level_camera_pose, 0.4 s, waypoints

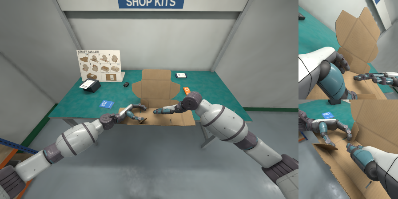R 104 613 334, -22 85 -47, -49 32 81, 35, tips 73 128 92, 37 177 120, 6 190 125. L -46 617 422, 96 25 -12, -13 2 -99, 69, tips 21 -13 153, 30 -102 154, 6 -102 155. Base. Head 0 48. Camera 1453, 0 74 67, 100 0 0
R526653333478585453451532581035t500500500i500500500m500500500 L489654355596525488487502401069t500500500i500500500m500500500 B500500500 E500500

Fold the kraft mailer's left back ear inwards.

R527657333481579442454545576021m483486512 L489655356596525488487501401070i500499500m500498500 E500499
